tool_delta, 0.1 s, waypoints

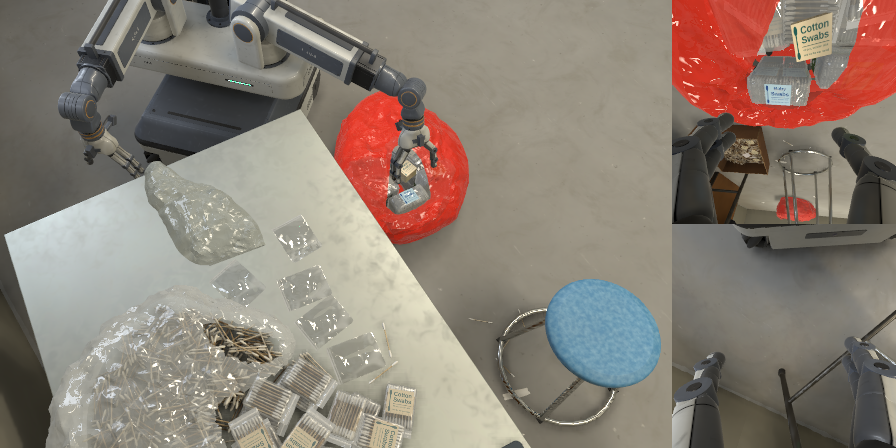R -608 1248 870, 0 100 0, 96 0 -27, 126, tips 0 -75 146, 12 74 147, -12 74 147. L 233 1327 913, 13 92 -37, 89 5 44, 108, tips 0 63 146, 12 -62 147, -12 -62 147. Camera 1597, 0 88 48, 100 0 0

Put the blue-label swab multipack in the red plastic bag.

R500500500 L482535425501514499499t500500500i500500500m500500500
